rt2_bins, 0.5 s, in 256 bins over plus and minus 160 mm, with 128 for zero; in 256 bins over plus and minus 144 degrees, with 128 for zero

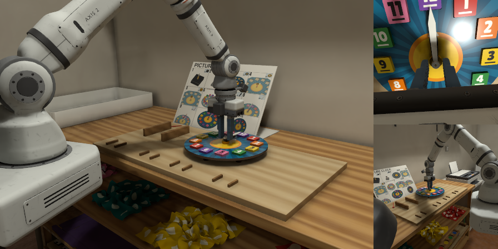R 549 -296 872, 1 0 -100, -32 -95 0, 24. Base. Camera -443 -612 1201, 88 40 -27, 41 -91 -3

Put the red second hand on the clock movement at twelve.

0 139 151 169 128 128 125 199 128 128 128
